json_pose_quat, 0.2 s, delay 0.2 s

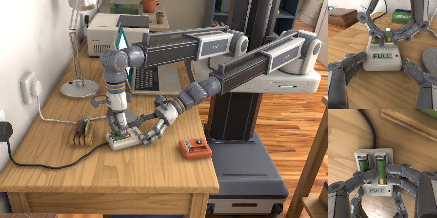R 562 -629 771, 11 4 -99, -90 -43 -12, 16, tips 0 -18 131, 12 15 130, -12 15 130. L 547 -561 760, 42 -81 -42, -90 -42 -9, 69, tips 0 45 146, 12 -38 146, -12 -43 147. Camera 1393 -545 1343, -86 6 -50, 4 100 5
{"right": {"position": [0.562, -0.629, 0.771], "rotation": [0.048, -0.844, 0.533, -0.036], "gripper": 0.016, "thumb": [0.000, -0.018, 0.131], "index": [0.012, 0.015, 0.130], "middle": [-0.012, 0.015, 0.130]}, "left": {"position": [0.547, -0.561, 0.760], "rotation": [0.256, 0.698, -0.472, 0.474], "gripper": 0.069, "thumb": [0.000, 0.045, 0.146], "index": [0.012, -0.038, 0.146], "middle": [-0.012, -0.043, 0.147]}}

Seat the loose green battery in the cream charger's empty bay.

{"right": {"position": [0.558, -0.628, 0.782], "rotation": [0.049, -0.844, 0.534, -0.036], "gripper": 0.019, "index": [0.012, 0.018, 0.132], "middle": [-0.012, 0.019, 0.133]}, "left": {"position": [0.547, -0.561, 0.759], "rotation": [0.257, 0.698, -0.472, 0.474], "gripper": 0.065, "thumb": [0.000, 0.043, 0.146], "index": [0.012, -0.039, 0.147], "middle": [-0.012, -0.039, 0.147]}}
